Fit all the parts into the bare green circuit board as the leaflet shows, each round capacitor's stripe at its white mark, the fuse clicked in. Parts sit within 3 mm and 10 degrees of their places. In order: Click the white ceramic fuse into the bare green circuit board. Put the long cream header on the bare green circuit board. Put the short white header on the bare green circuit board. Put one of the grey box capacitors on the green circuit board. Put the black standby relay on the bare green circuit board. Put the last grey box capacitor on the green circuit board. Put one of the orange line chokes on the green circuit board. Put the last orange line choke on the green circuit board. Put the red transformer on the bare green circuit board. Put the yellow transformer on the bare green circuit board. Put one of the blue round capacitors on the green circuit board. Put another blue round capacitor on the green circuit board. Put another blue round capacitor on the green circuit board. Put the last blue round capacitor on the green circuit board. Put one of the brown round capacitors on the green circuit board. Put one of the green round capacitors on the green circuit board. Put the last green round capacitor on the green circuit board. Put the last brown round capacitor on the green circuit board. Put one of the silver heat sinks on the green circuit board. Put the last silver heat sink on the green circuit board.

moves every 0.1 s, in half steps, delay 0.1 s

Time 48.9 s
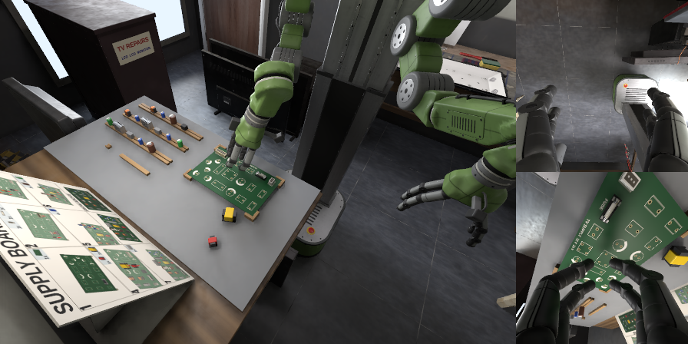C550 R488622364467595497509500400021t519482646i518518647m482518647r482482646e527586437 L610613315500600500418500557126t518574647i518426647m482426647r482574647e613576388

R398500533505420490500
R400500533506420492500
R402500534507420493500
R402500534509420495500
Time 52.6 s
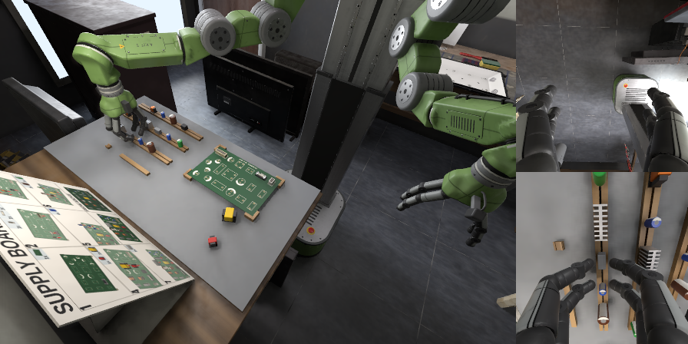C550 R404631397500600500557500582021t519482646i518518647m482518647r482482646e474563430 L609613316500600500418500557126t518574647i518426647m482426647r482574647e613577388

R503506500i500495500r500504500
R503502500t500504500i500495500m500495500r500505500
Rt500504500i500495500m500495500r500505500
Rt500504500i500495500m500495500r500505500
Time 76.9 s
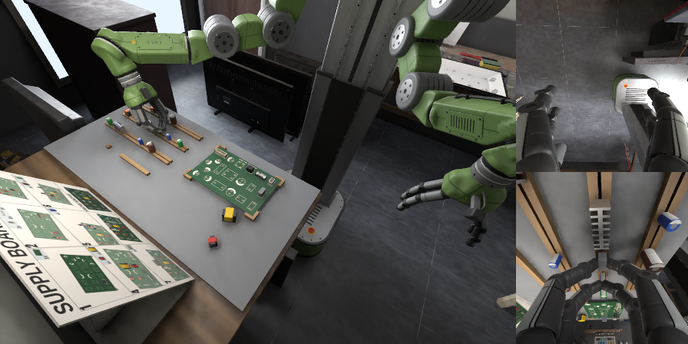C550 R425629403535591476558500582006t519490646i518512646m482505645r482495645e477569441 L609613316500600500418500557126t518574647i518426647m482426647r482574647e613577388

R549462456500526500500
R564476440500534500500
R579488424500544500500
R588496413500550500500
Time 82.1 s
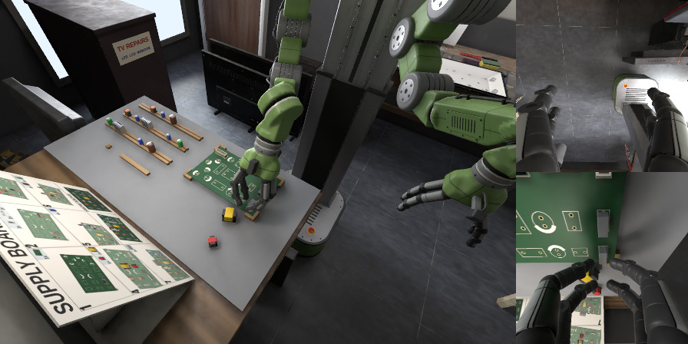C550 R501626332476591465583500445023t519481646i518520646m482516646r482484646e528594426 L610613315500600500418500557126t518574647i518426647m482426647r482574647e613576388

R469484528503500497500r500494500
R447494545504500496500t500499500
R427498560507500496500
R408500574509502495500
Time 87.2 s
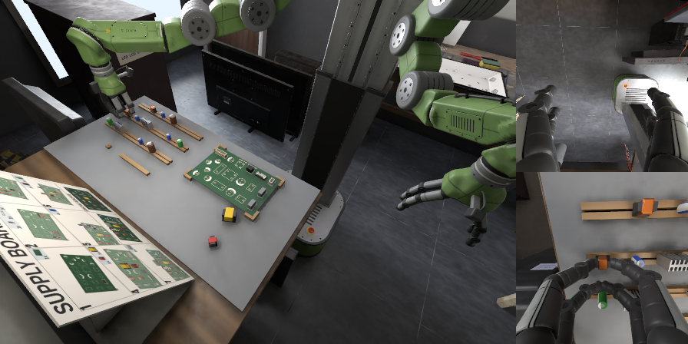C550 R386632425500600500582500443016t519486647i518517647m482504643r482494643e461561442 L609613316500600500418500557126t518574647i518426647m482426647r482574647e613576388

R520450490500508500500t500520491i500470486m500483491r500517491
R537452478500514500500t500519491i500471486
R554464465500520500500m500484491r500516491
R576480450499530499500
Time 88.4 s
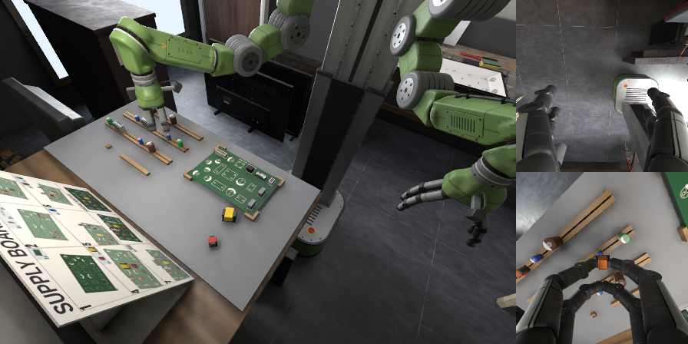C550 R432621394499600500531501405016t519486647i518517647m482505643r482494643e495581434 L610613315500600500418500557126t518574647i518426647m482426647r482574647e613576388

R620500424500548497500
R622500423499548499500
R622500423499548499500
R623500425499548499500
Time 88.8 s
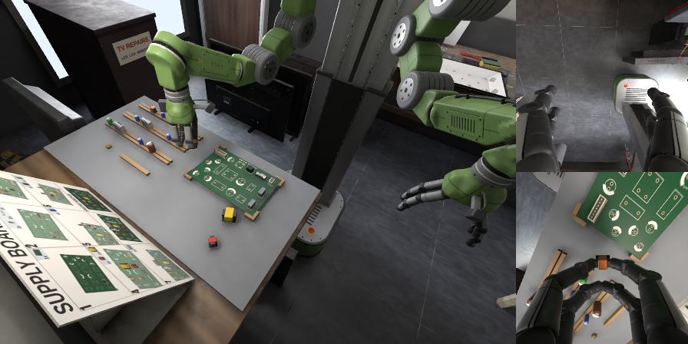C550 R457621378499600500496500400016t519486647i518517647m482505643r482494643e508585431 L610613315500600500418500557126t518574647i518426647m482426647r482574647e613576388

R622500426500548497500
R617500430500544497500
R607500436499540499500
R588508448499534499500
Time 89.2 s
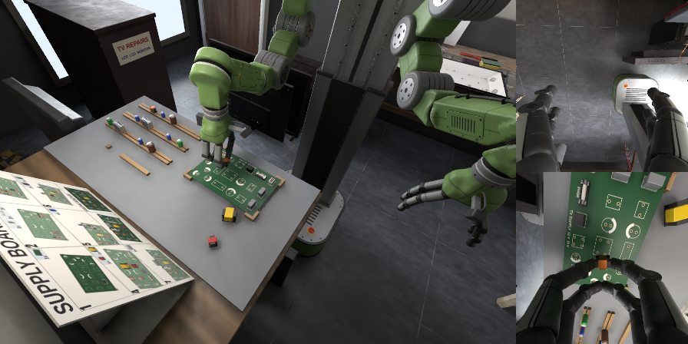C550 R483621362499600501463501407016t519486647i518517647m482505643r482494643e516586426 L610613315500600500418500557126t518574647i518426647m482426647r482574647e613576388

R569514460497526497500
R547522474497518497500
R528528486499510499500
R512528495
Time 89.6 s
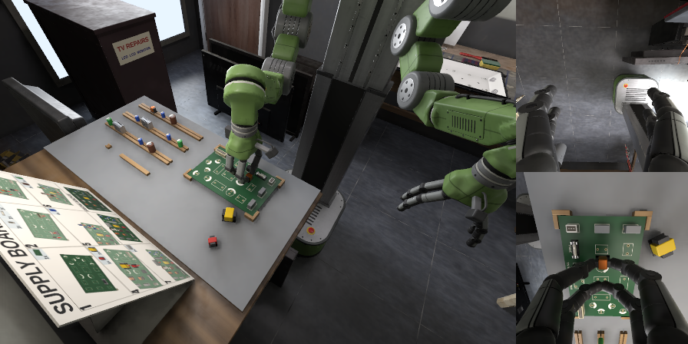C550 R498624353500600501445500416016t519486647i518517647m482505643r482494643e521589421 L610613315500600500418500557126t518574647i518426647m482426647r482574647e613576388

R503520500497502500500
R500510503
R500504503
hold
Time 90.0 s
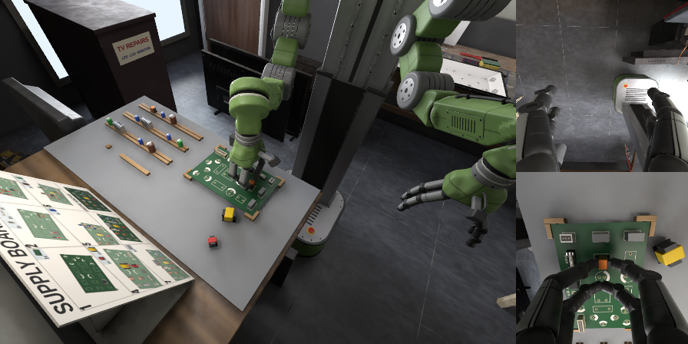C550 R499629352500600500443500418016t519486647i518517647m482505643r482494643e521593421 L610613315500600500418500557126t518574647i518426647m482426647r482574647e613576388

hold
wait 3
R498500504
R497500505
hold
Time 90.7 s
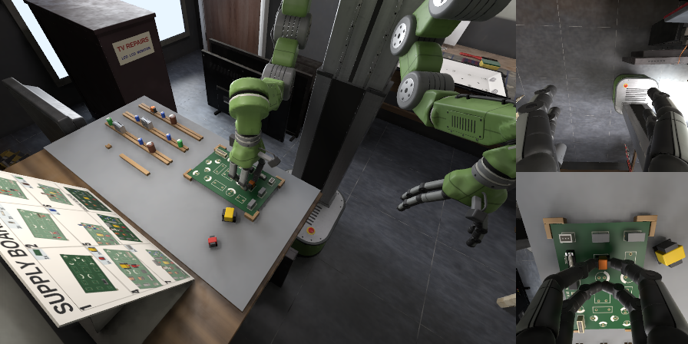C550 R499629352500600500443500418016t519486647i518517647m482505643r482494643e521593422 L610613315500600500418500557126t518574647i518426647m482426647r482574647e613576388

hold
hold
R500500503
R500502506
R501504507
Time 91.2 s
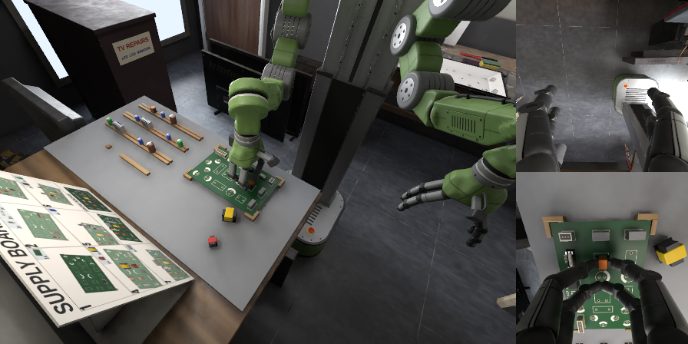C550 R499630353500600500443500418016t519486647i518517647m482505643r482494643e521593422 L610613315500600500418500557126t518574647i518426647m482426647r482574647e613576388

R501504504
R500504503
R500506503
R500508503
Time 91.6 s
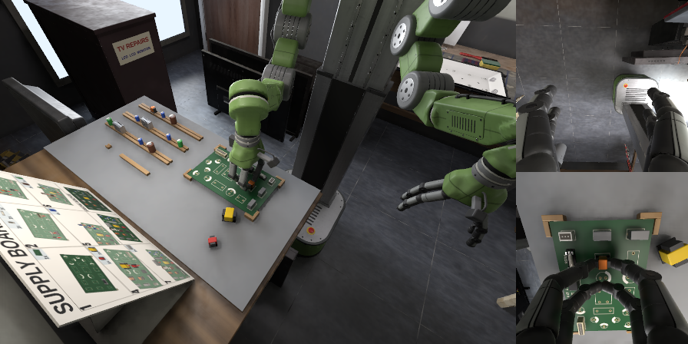C550 R499631353500600500443500418016t519486647i518517647m482505643r482494643e521594422 L610613315500600500418500557126t518574647i518426647m482426647r482574647e613576388

Re500494500 Le499502499
R500502503
R500500503500500500500
hold
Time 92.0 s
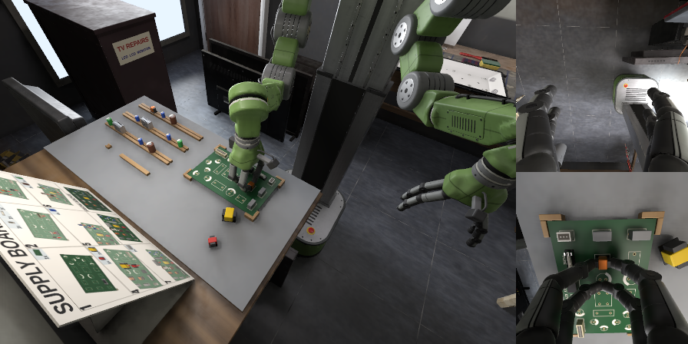C550 R499632353500600500443500418016t519486647i518517647m482505643r482494643e521594423 L610613315500600500418500557126t518574647i518426647m482426647r482574647e613576388

hold
R500498503t500510496i500483494m500491496r500509496
Rt500501500i500498500m500499500r500501500
Rt500499500i500501500m500501500r500499500
Rt500499500i500501500m500501500r500499500
Rt500498499i500502499m500502499r500498499
R501498501i500502500m500502500r500498500
R501490501t500493499i500506499m500511501r500491501
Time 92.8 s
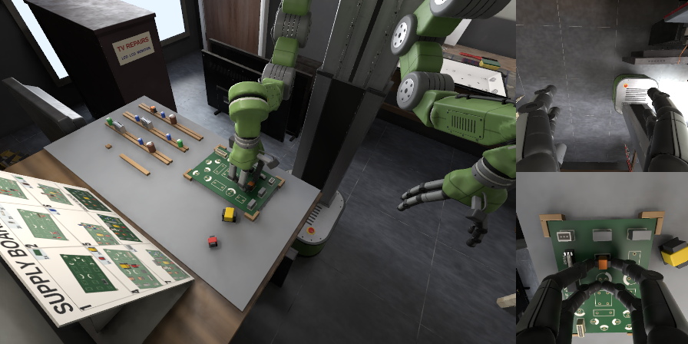C550 R499632353500600500443500418021t519483647i518520648m482507644r482492644e521594423 L610613315500600500418500557126t518574647i518426647m482426647r482574647e613576388

R500480503t500498500i500502500m500509502r500493502
R498468504t500498500m500510502r500491502
R494458508i500498500m500506502
R483464518m500505501r500495501
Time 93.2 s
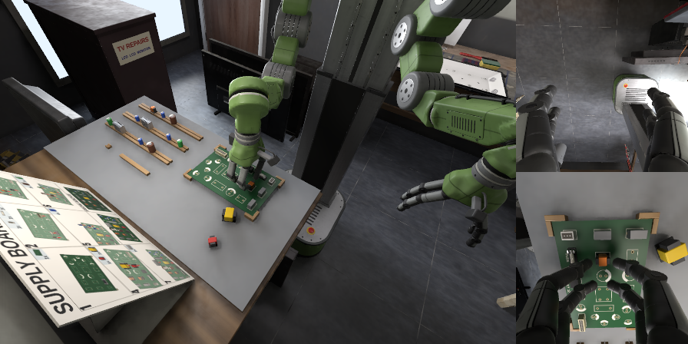C550 R499628353500600500443500418028t519479646i518523647m482516645r482484645e521592422 L610613315500600500418500557126t518574647i518426647m482426647r482574647e613576388

R470478530
R452490546
R434496562
R419498578
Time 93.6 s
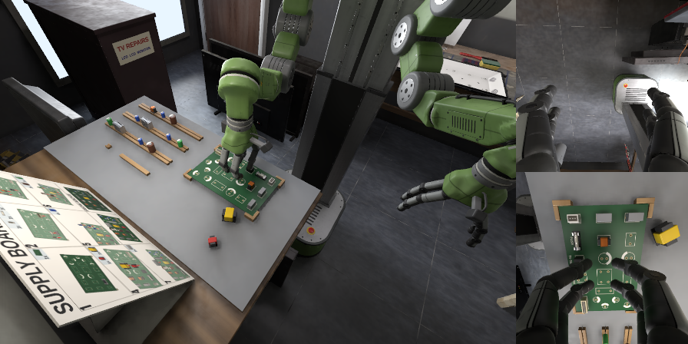C550 R493623359500600500443500418027t519479646i518522647m482521646r482480646e520588426 L610613315500600500418500557126t518574647i518426647m482426647r482574647e613576388

R409500587
R403500592
R399500594
R396498596
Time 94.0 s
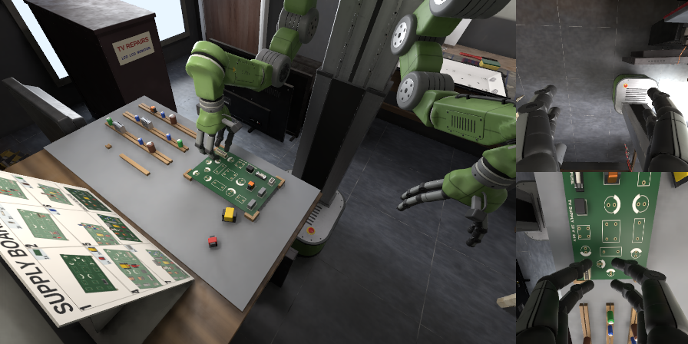C550 R474623376500600499443500418027t519479646i518522647m482521646r482479646e516588435 L610613315500600500418500557126t518574647i518426647m482426647r482574647e613576388

R396500596
R397500598
R397498595
R398500596
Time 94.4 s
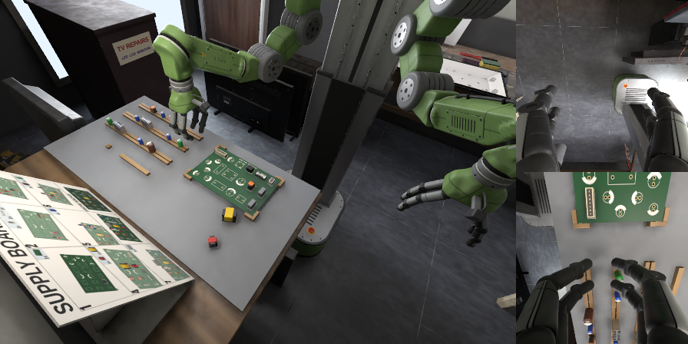C550 R452623396501600499443500418027t519479646i518522647m482521646r482479646e509587440 L610613315500600500418500557126t518574647i518426647m482426647r482574647e613576388

R397500595
R396498596
R397496595
R406498590
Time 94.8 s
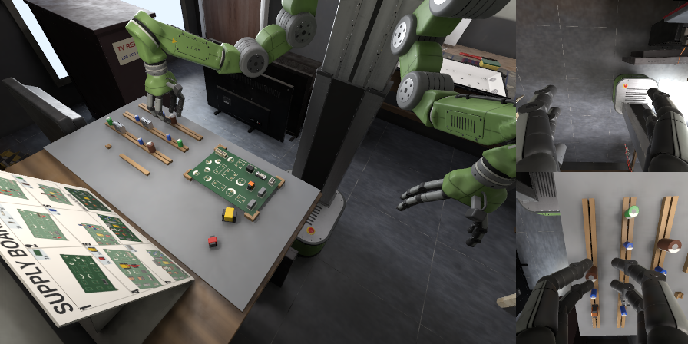C550 R430623416501600499443500418027t519479646i518522647m482521646r482479646e497584443 L610613315500600500418500557126t518574647i518426647m482426647r482574647e613576388

R412498582
R427498568
R445498552
R464504535
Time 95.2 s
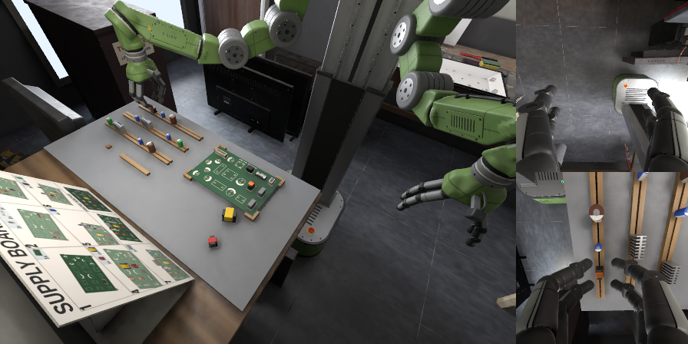C550 R411623433501600499443500418027t519479646i518522647m482521646r482479646e483580448 L609613316500600500418500557126t518574647i518426647m482426647r482574647e613576388

R479510519
R492514509
R500512503
R503508500
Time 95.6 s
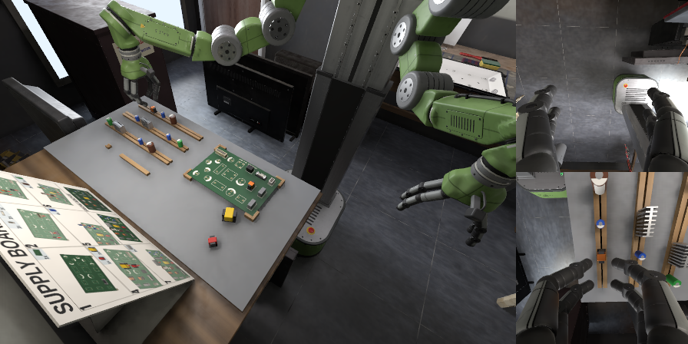C550 R405625438501600500443500418027t519479646i518522647m482521646r482479646e479579450 L609613316500600500418500557126t518574647i518426647m482426647r482574647e613576388

R501504499
hold
hold
hold
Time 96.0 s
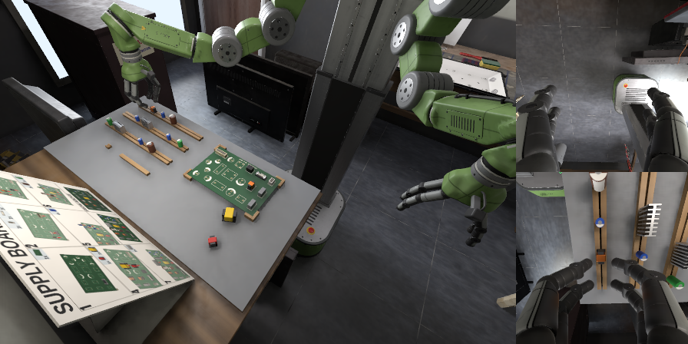C550 R405627438500600500443500418027t519479646i518522647m482521646r482479646e480580449 L609613316500600500418500557126t518574647i518426647m482426647r482574647e613576388

hold
hold
R506498500
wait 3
R503506500
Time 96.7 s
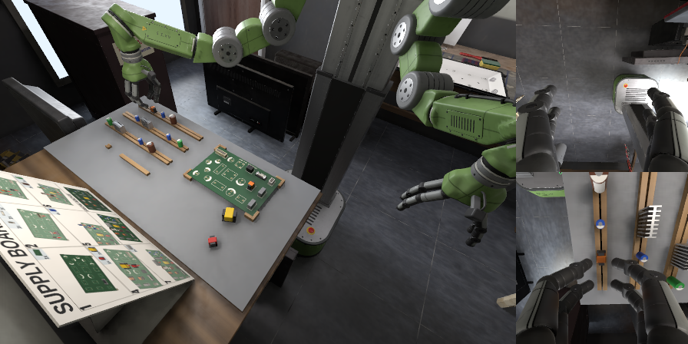C550 R405627438500600500443500418027t519479646i518522647m482521646r482479646e480580449 L609613316500600500418500557126t518574647i518426647m482426647r482574647e613576388

R503516500
R503522500
R503520500t500502500i500496499m500498500r500502500
R503514500t500505500i500494499m500496500r500504500
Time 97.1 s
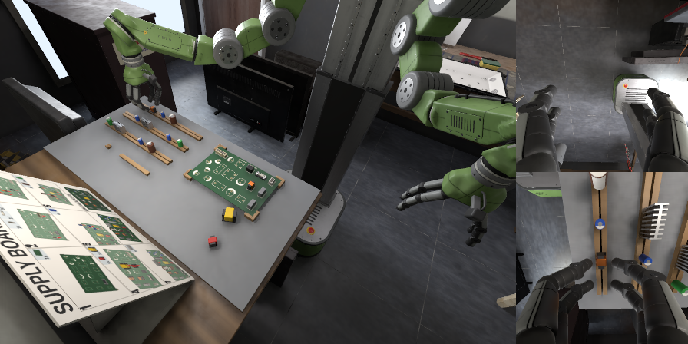C550 R406630438500600500443500418027t519479646i518522647m482521646r482479646e480582449 L609613316500600500418500557126t518574647i518426647m482426647r482574647e613576388

R504508502i500494500m500496500
Rt500505500i500495500m500496500r500504500
Rt500505500i500496500m500496500r500504500
Rt500505500i500495500m500496500r500504500
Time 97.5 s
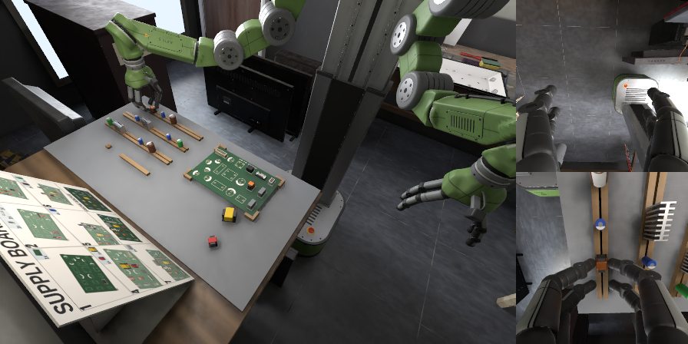C550 R406632438500600500443500418015t519485647i518515647m482517646r482484646e481583450 L609613316500600500418500557126t518574647i518426647m482426647r482574647e613576388

Rt500499500i500499500m500496500r500504500
Rm500496500r500504500
Ri500500499m500496500r500504500
Rm500496500r500504500
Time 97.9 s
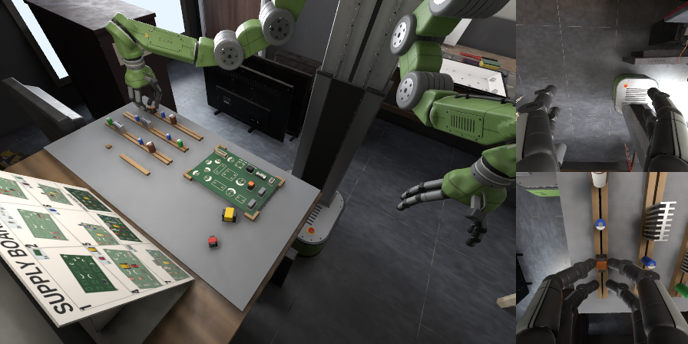C550 R406632438500600500443500418015t519484647i518515647m482512646r482488646e481583450 L609613316500600500418500557126t518574647i518426647m482426647r482574647e613576388

Rm500496500r500504500
Rt500501500m500495500r500504500
Rm500495500r500505500
Rt500505498i500494498m500495498r500505498
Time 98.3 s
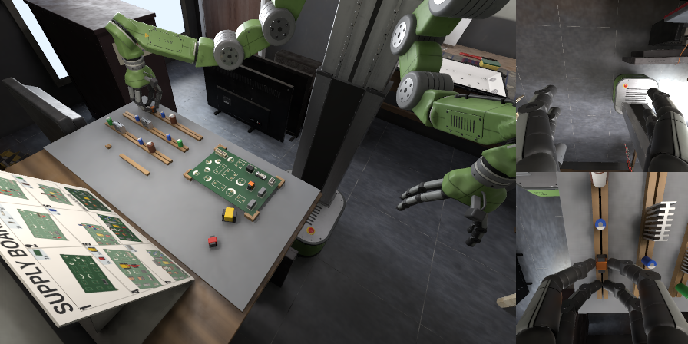C550 R406632438500600500443500418015t519484647i518515647m482507647r482492647e481583450 L609613316500600500418500557126t518574647i518426647m482426647r482574647e613576388

Rt500514494i500481492m500483491r500517491
Rt500521490i500470485m500473483r500527483
Rt500522489i500469483m500471481r500529481
R503490497
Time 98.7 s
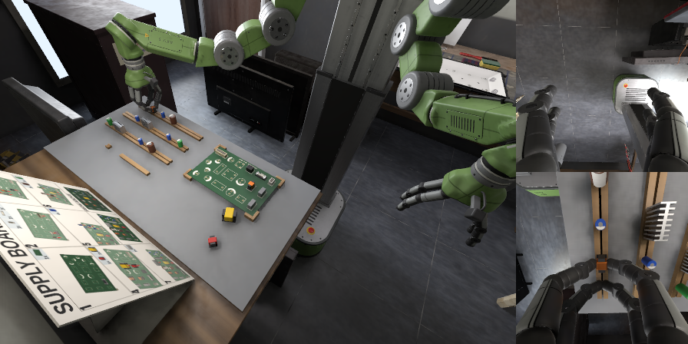C550 R406632438500600500443500418010t519487646i518513646m482505645r482495645e481583450 L609613316500600500418500557126t518574647i518426647m482426647r482574647e613576388

R507480493
R518466484
R528456472
R545462451
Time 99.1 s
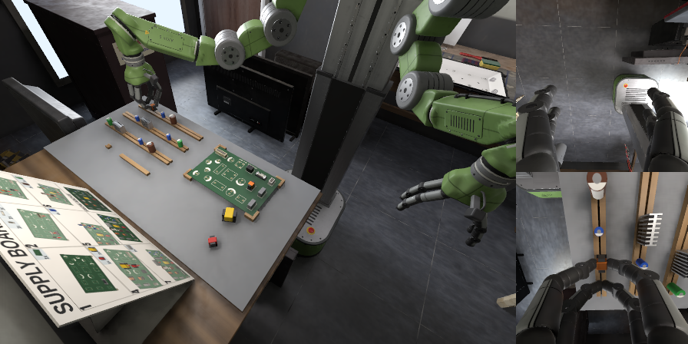C550 R408627436500600500443500418010t519487646i518513646m482505645r482495645e482582449 L609613316500600500418500557126t518574647i518426647m482426647r482574647e613576388

R563476433
R578488416
R587494406
R593498397
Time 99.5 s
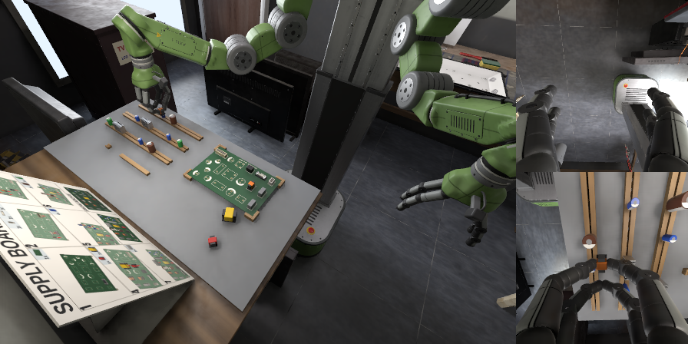C550 R422623420499600500443499418010t519487646i518513646m482505645r482495645e490584444 L609613316500600500418500557126t518574647i518426647m482426647r482574647e613576388

R598500393
R598500393
R598500393
R595500393
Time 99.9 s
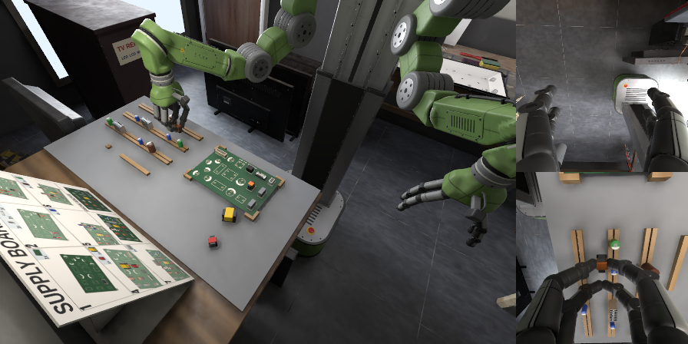C550 R442623398499600500443500418010t519487646i518513646m482505645r482495645e502587439 L610613315500600500418500557126t518574647i518426647m482426647r482574647e613576388

R596500395
R598500393
R598500393
R598500393
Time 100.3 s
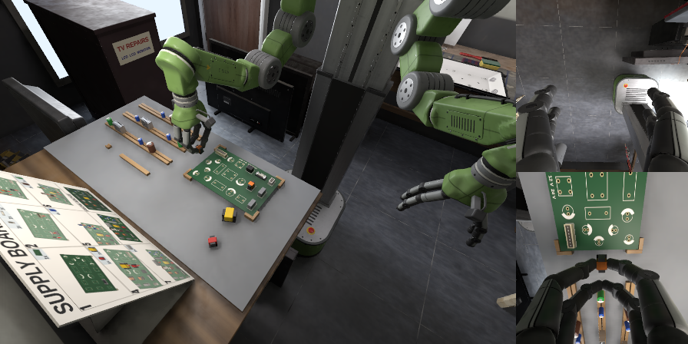C550 R462623376499600500443500418010t519487646i518513646m482505645r482495645e509588431 L610613315500600500418500557126t518574647i518426647m482426647r482574647e613576388

R595498396
R589498401
R583498410
R571500426
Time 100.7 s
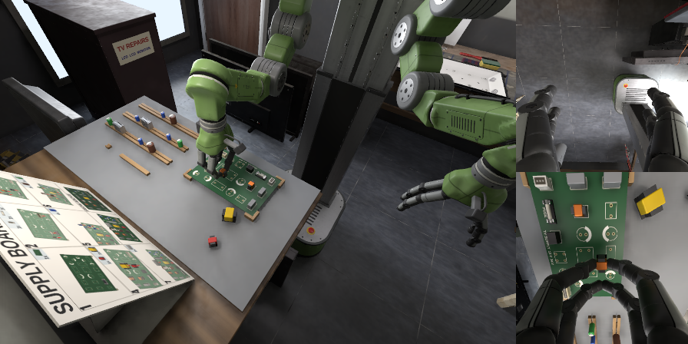C550 R481623354499600501443500418010t519487646i518513646m482505645r482495645e513588420 L610613315500600500418500557126t518574647i518426647m482426647r482574647e613576388

R554504443
R536514462
R520520480
R510522493
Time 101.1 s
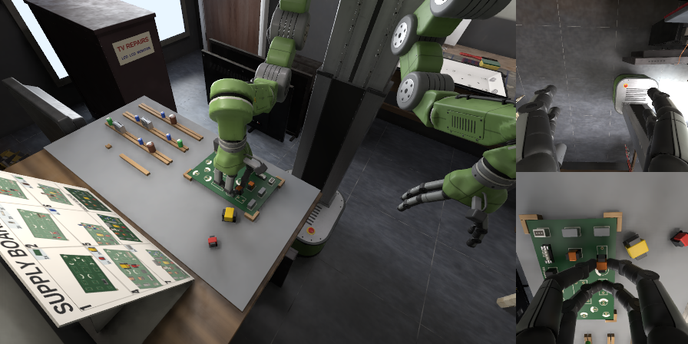C550 R492626343500600501443500418010t519487646i518513646m482505645r482495645e516588411 L610613315500600500418500557126t518574647i518426647m482426647r482574647e613576388

R503518500
R500510503
R500504503
hold
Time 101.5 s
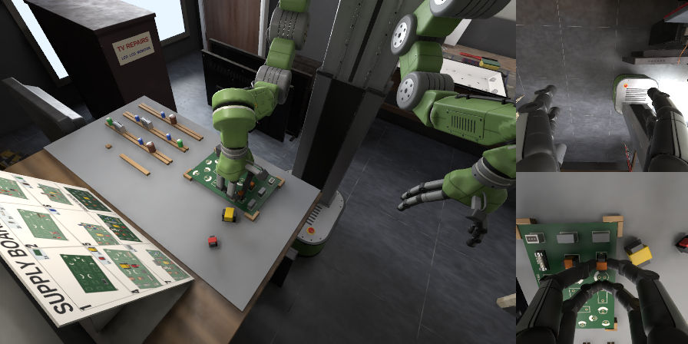C550 R492629342500600500443500418010t519487646i518513646m482505645r482495645e517590411 L610613315500600500418500557126t518574647i518426647m482426647r482574647e613576388

Re501470504
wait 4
R498498504
R497498505
Re501470504
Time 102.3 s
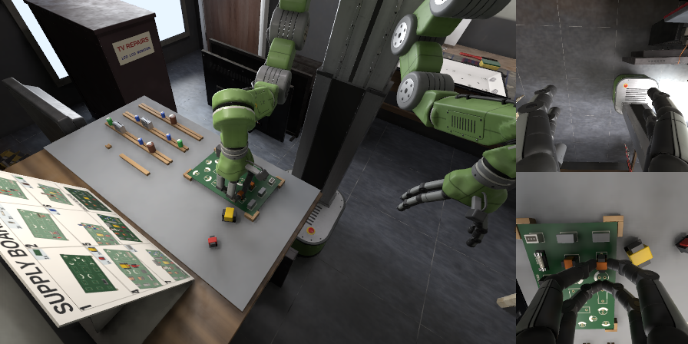C550 R492629342500600500443500418010t519487646i518513646m482505645r482495645e517590412 L610613315500600500418500557126t518574647i518426647m482426647r482574647e613576388

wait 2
R501500501
R501502501
R501504501
R500504503
